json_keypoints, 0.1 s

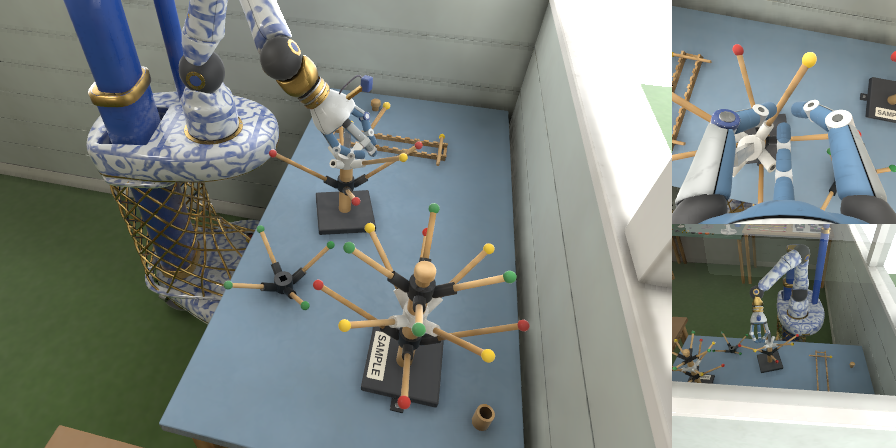R 483 -278 247, 66 2 -75, -35 -88 -32, 21, tips 0 -18 147, 16 9 147, -16 9 147. Base. Camera 469 -1070 819, -4 70 -71, 100 7 1
{"arm": {"points": [404.1, -280.7, 337.5, 490.3, -260.5, 253.9, 476.2, -296.4, 240.7], "thumb": [0.0, -18.3, 146.7], "index": [15.7, 9.1, 146.9], "middle": [-16.4, 9.1, 146.6]}, "base": [0.0, 0.0, 0.000]}

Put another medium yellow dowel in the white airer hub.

{"arm": {"points": [417.5, -262.8, 364.1, 497.3, -241.0, 274.8, 486.8, -280.0, 265.5], "thumb": [0.0, -18.7, 147.2], "index": [16.1, 9.2, 147.1], "middle": [-16.1, 9.2, 146.9]}, "base": [0.2, 0.0, 0.000]}
